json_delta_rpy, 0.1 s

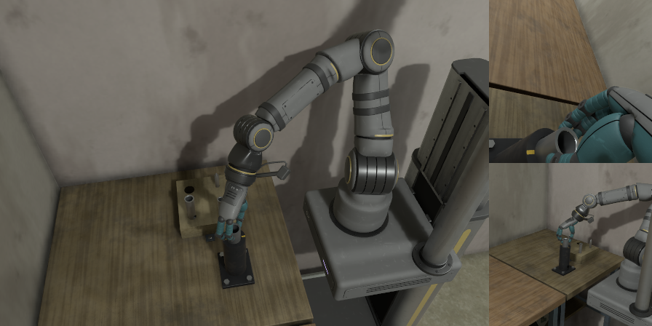R 392 84 980, 0 0 -100, 65 76 0, 22, tips 13 21 104, 19 56 105, 4 55 105. Camera 448 609 1724, -11 -69 -71, -99 17 -1

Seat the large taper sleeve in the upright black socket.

{"arm": {"position": {"x": 0.3, "y": 0.0, "z": -4.2}, "grip": 0.09}}
